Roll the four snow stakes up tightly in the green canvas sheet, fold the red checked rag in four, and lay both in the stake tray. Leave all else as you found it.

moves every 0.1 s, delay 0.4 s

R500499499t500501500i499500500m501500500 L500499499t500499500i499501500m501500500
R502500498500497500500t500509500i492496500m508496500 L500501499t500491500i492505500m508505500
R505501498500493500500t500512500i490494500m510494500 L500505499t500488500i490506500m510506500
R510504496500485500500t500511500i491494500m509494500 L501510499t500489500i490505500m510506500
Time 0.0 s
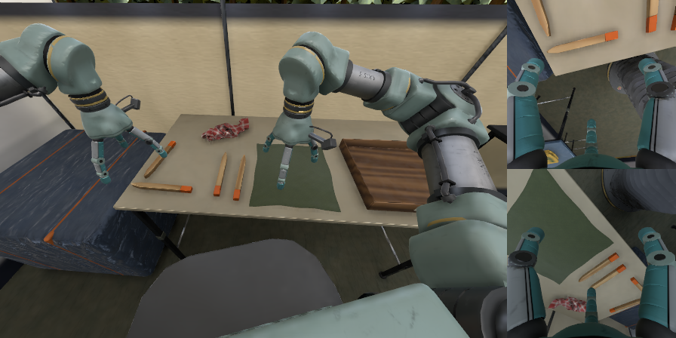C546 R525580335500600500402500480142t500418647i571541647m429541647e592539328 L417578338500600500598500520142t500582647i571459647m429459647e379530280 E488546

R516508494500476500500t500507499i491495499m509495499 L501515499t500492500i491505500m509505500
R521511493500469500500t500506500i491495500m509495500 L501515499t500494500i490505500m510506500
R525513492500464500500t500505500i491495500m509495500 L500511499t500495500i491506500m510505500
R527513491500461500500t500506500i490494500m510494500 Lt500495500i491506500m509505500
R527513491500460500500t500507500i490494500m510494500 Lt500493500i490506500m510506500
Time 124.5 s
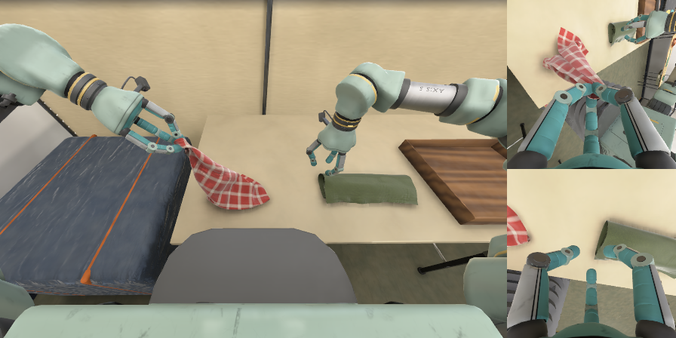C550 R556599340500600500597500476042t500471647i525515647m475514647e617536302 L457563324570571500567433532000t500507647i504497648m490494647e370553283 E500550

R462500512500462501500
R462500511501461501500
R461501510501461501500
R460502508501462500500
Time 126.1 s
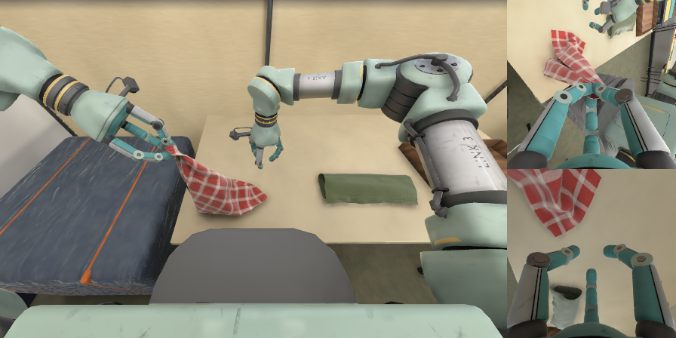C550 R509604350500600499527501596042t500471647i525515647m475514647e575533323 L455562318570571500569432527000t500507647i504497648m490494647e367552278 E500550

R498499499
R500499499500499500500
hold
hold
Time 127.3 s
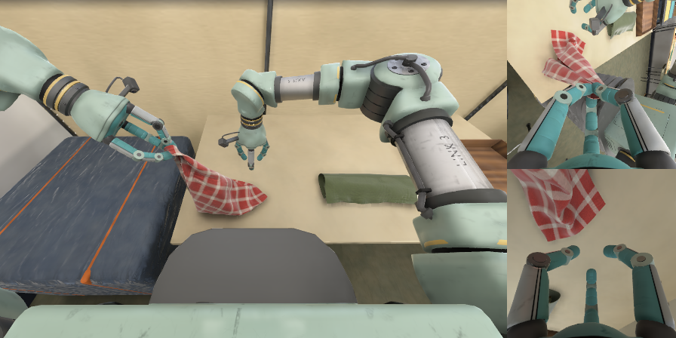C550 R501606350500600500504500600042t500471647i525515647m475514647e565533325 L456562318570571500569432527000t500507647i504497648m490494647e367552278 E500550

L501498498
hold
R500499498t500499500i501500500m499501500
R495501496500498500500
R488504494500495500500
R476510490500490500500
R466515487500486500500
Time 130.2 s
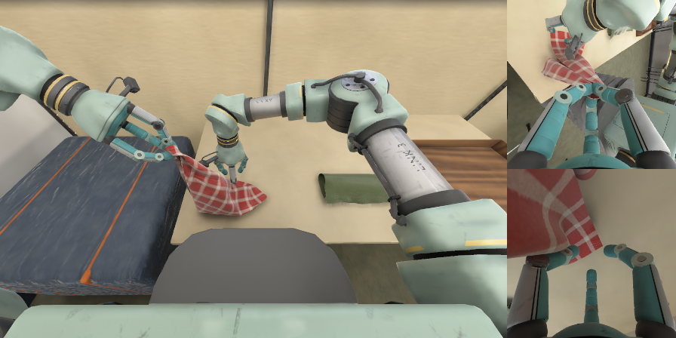C550 R484617344500600499483501599044t500470647i526515647m474515647e550541326 L456562318570571500569432527000t500507647i504497648m490494647e367552278 E500550

R500514498
hold
hold
hold
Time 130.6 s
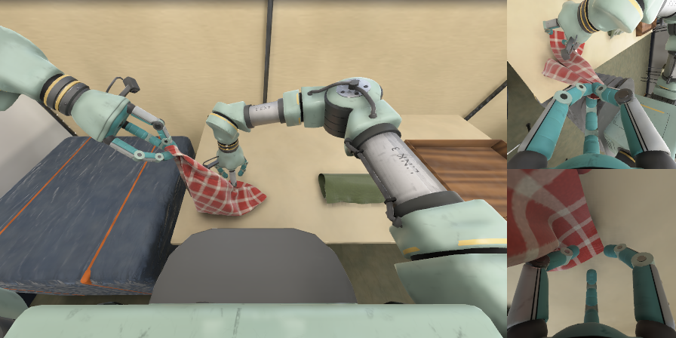C550 R484622343500600499483501599044t500470647i526515647m474515647e550544327 L456562318570571500569432527000t500507647i504497648m490494647e367552278 E500550

hold
hold
hold
hold
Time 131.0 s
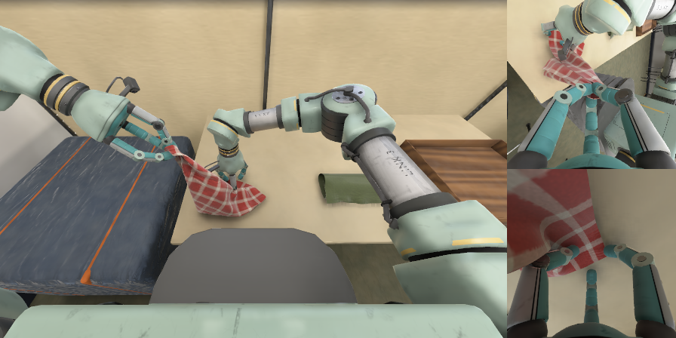C550 R483626343500600499483501599044t500470647i526515647m474515647e549546327 L456562318570571500569432527000t500507647i504497648m490494647e367552278 E500550

hold
R501500499
R501501499
R501502499
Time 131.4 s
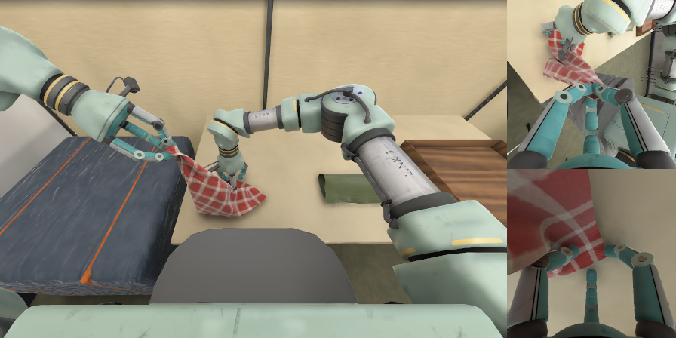C550 R483626343500600499483501599044t500470647i526515647m474515647e549547327 L456562318570571500569432527000t500507647i504497648m490494647e367552278 E500550

R501503499t500501500i499500500m501499500
Rt500506500i495497500m505497500
hold
R501501499t500506500i495497500m505497500
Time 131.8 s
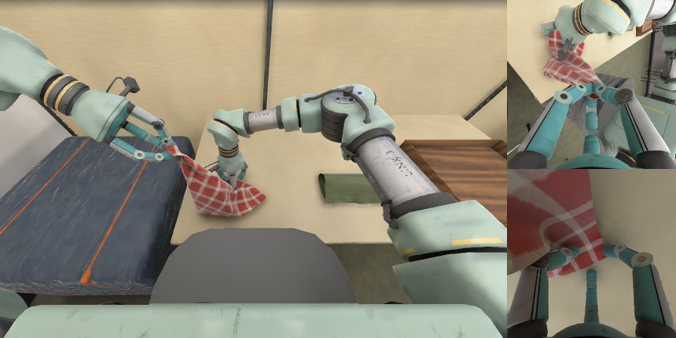C550 R483626343500600499483501599044t500470647i526515647m474515647e549547327 L456562318570571500569432527000t500507647i504497648m490494647e367552278 E500550

Rt500506500i495497500m505497500
Rt500505500i495497500m505497500
Rt500505500i495497500m505497500
Rt500505500i495497500m505497500
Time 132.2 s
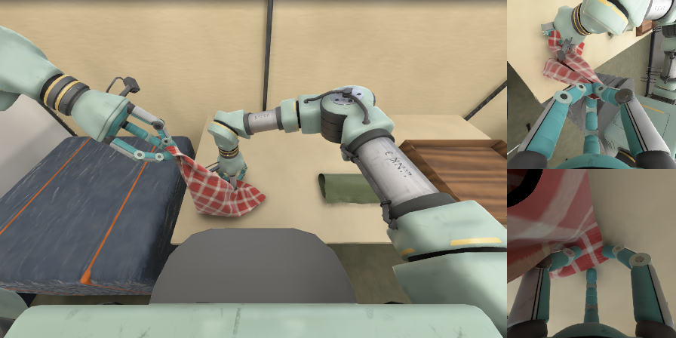C550 R483627343500600499483501599036t500475647i523513647m477513647e549547327 L456562318570571500569432527000t500507647i504497648m490494647e367552278 E500550

R502502499t500505500i495497500m505497500
Rt500505500i495497500m505497500
Rt500505500i495497500m505497500
R502501498t500505500i495497500m505497500
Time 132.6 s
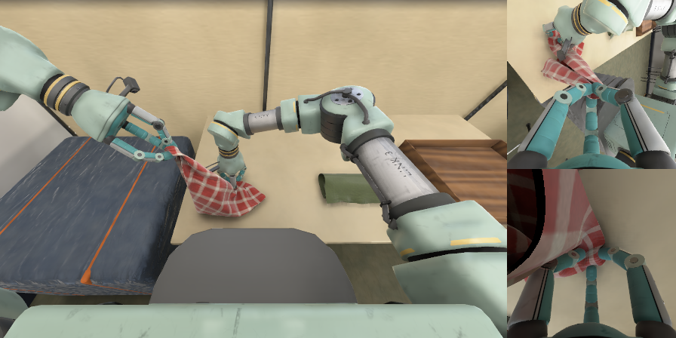C550 R483627343500600499483500599023t500481647i517510647m482510647e549547327 L456562318570571500569432527000t500507647i504497648m490494647e367552278 E500550

Rt500505500i495497500m505497500
R501502498t500505500i494497499m506497499
Rt500502500i493496499m507496499
R501502498t500503498i496498498m504498498
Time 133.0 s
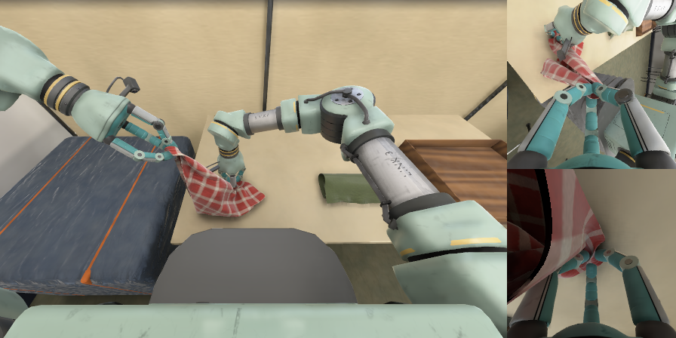C550 R483627344500600500483500599010t500488647i512506647m488507647e549547327 L456562318570571500569432527000t500507647i504497648m490494647e367552278 E500550

Rt500509496i490494494m510494494
Rt500513494i485491491m515491491
R501501498t500515492i482490489m518489489
hold
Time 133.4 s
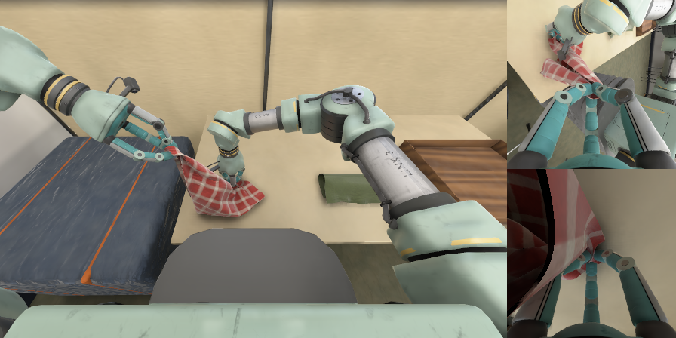C550 R483627344500600500483500599007t500489648i511506649m489506649e549547327 L456562318570571500569432527000t500507647i504497648m490494647e367552278 E500550

hold
R501501499t500514493
R501502499
hold
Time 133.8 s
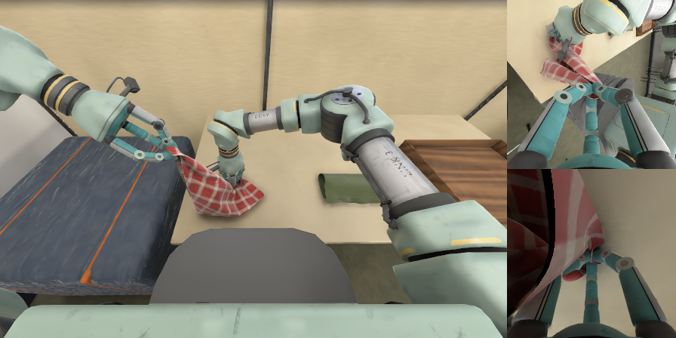C550 R483627343500600500483500599005t500490648i509505647m490506648e549547327 L456562318570571500569432527000t500507647i504497648m490494647e367552278 E500550

hold
hold
hold
hold
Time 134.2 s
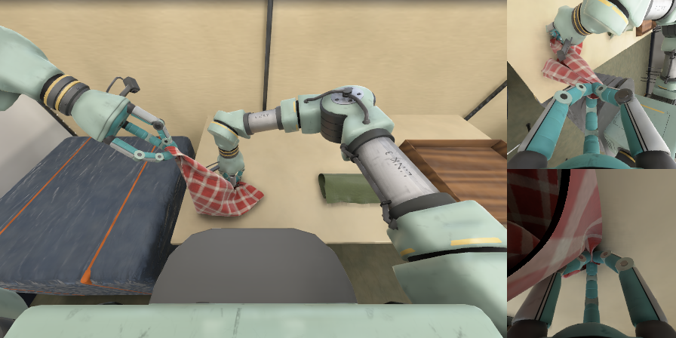C550 R483627343500600499483501599003t500491647i508505647m491506648e549547327 L456562318570571500569432527000t500507647i504497648m490494647e367552278 E500550

hold
R501501499
hold
R501502499
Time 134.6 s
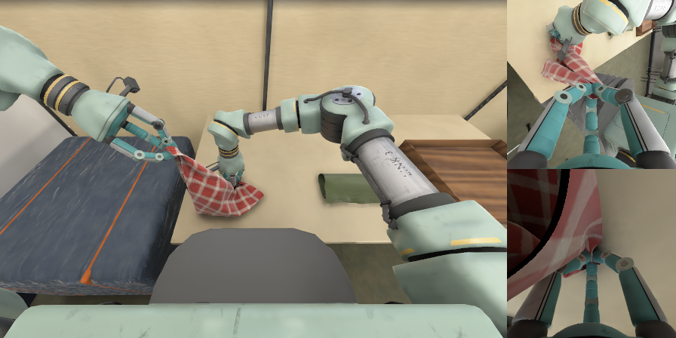C550 R483627343500600499483501599003t500491647i508505647m491506647e549547327 L456562318570571500569432527000t500507647i504497648m490494647e367552278 E500550

hold
hold
hold
R501501499
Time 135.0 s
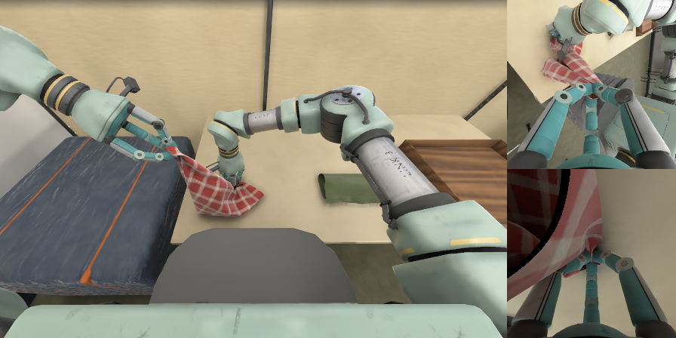C550 R483627343500600499483501599003t500491647i508505647m491506647e549547327 L456562318570571500569432527000t500507647i504497648m490494647e367552278 E500550

hold
R501502499
hold
hold
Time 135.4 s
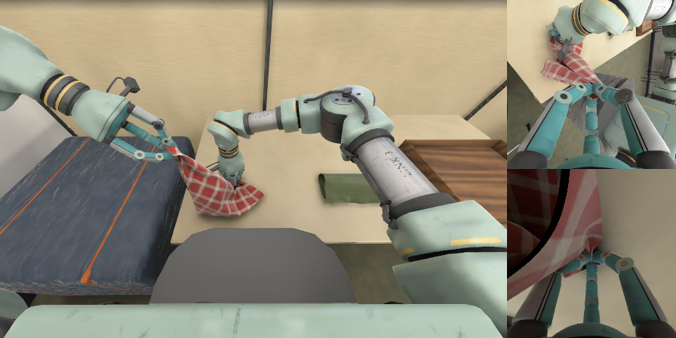C550 R483627343500600499483501599003t500491647i508505647m491506647e549547327 L456562318570571500569432527000t500507647i504497648m490494647e367552278 E500550

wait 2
R501498499
R501493499
R501485499
R501476499
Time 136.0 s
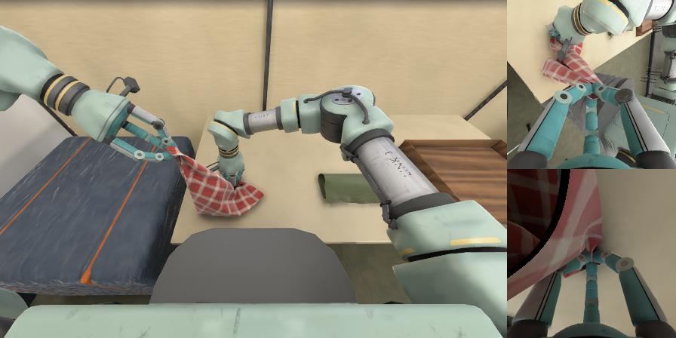C550 R483627343500600499483501599003t500491647i508505647m491506647e549547327 L456562318570571500569432527000t500507647i504497648m490494647e367552278 E500550

R501475498m516490490
R501478498
R501486498
hold
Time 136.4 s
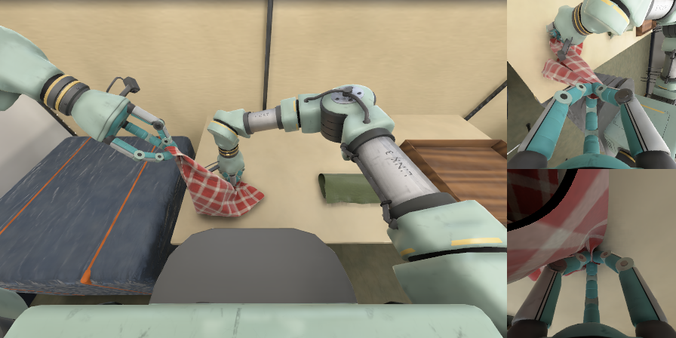C550 R483625343500600499483501599003t500491647i508505647m491506647e549545327 L456562318570571500569432527000t500507647i504497648m490494647e367552278 E500550

hold
hold
hold
hold
